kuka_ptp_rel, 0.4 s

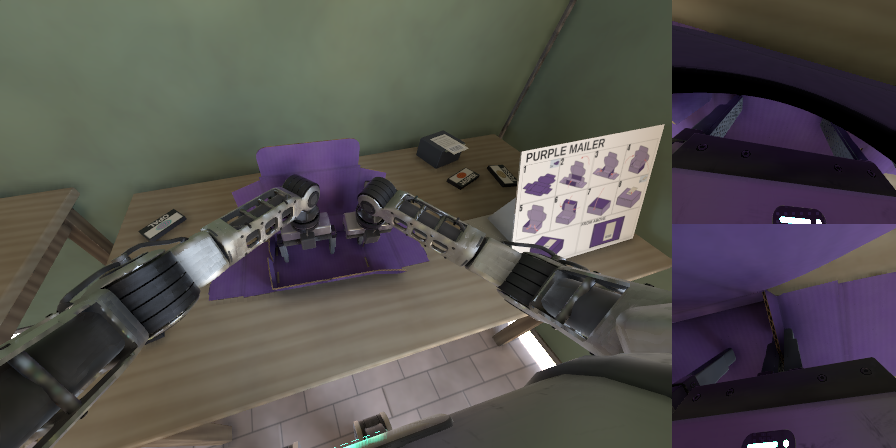R joints 32 29 -44 89 32 -84 41, 492 -195 801, 26 -2 -97, -6 -100 0, 3. L joints 57 -9 -72 44 51 -81 48, 490 -48 795, 1 0 -100, -4 -100 0, 110. Torso joints 458. Base. Head -15 49. Camera 112 -20 1329, 64 -17 -75, -26 -97 0

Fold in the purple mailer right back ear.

R: PTP_REL {A1 -0.34, A2 0.28, A3 0.00, A4 0.73, A5 -0.26, A6 0.06, A7 0.34}
R: GRIP(4.1)
L: PTP_REL {A1 0.91, A2 2.99, A3 0.80, A4 6.86, A5 0.43, A6 -4.10, A7 1.70}
L: GRIP(93.5)
